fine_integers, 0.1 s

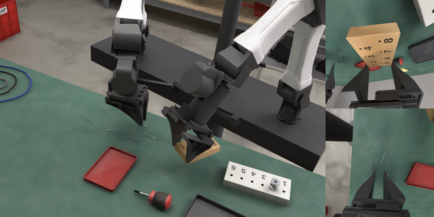R 380 -9 48, -4 2 -100, 94 33 -3, 22. L 425 158 68, 51 -24 -83, 39 92 -2, 59. Camera 1021 466 691, -67 -43 -60, -59 80 9
37985,-882,4776,-17904,-25239,88,2163,42515,15766,6802,5063,25079,-1882,5940

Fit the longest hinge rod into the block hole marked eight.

37928,-511,4796,-17822,-25299,116,2163,42919,15931,7067,4793,25221,-1866,4940
